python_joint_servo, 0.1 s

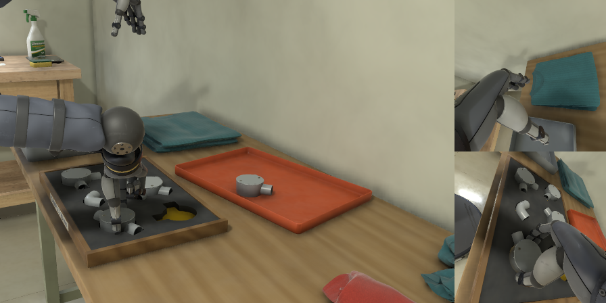R joints -57 7 51 118 82 -74 -86, 103 -407 41, 0 0 -100, 79 61 0, 63, tips 15 7 124, 24 85 125, 6 85 125, -10 42 57, -22 42 51. L joints 86 3 -79 91 49 -97 81, 541 -95 337, 0 0 -100, -100 0 0, 96, tips 15 12 123, 21 -106 124, 4 -106 125, -13 -107 122, -28 -104 102. Torso joints 812. Base. Camera -498 -926 433, 85 42 -32, 45 -89 4
right.servo_j([-0.990, 0.119, 0.885, 2.055, 1.426, -1.300, -1.495])
right.gripper.move(0.063)
right.move_thumb(0.015, 0.007, 0.124)
right.move_index(0.024, 0.085, 0.125)
right.move_middle(0.006, 0.085, 0.125)
right.move_ring(-0.010, 0.042, 0.057)
right.move_little(-0.022, 0.042, 0.051)
left.servo_j([1.499, 0.051, -1.371, 1.582, 0.849, -1.696, 1.409])
left.gripper.move(0.096)
left.move_thumb(0.015, 0.012, 0.123)
left.move_index(0.021, -0.106, 0.124)
left.move_middle(0.004, -0.106, 0.125)
left.move_ring(-0.013, -0.107, 0.122)
left.move_little(-0.028, -0.104, 0.102)
torso.move(0.812)
base.move(0.000, 0.000, 0.000)

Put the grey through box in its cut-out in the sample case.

right.servo_j([-1.002, 0.121, 0.901, 2.081, 1.437, -1.308, -1.472])
right.gripper.move(0.077)
right.move_thumb(0.015, 0.000, 0.124)
right.move_index(0.024, 0.093, 0.125)
right.move_middle(0.006, 0.093, 0.125)
right.move_ring(-0.010, 0.040, 0.061)
right.move_little(-0.021, 0.040, 0.053)
